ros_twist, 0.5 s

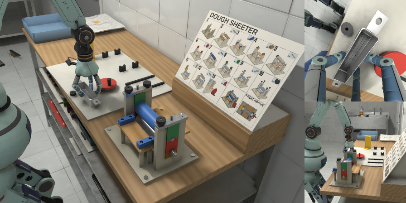R 330 -15 42, 0 0 -100, 100 4 0, 42, tips 0 -35 147, 21 16 144, -20 16 144. Base. Camera 13 -978 660, 46 69 -56, 84 -54 2

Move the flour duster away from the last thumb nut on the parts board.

twist: {linear: {x: 0.000, y: 0.000, z: 0.020}, angular: {x: 0.00, y: 0.00, z: 0.00}}
gripper: {position: 0.027}
thumb: {thumb_x: 0.000, thumb_y: 0.002, thumb_z: 0.000}
index: {index_x: 0.008, index_y: -0.005, index_z: 0.002}
middle: {middle_x: -0.010, middle_y: -0.007, middle_z: 0.001}
cmd_vel: {linear: {x: 0.000, y: 0.000}, angular: {z: 0.000}}
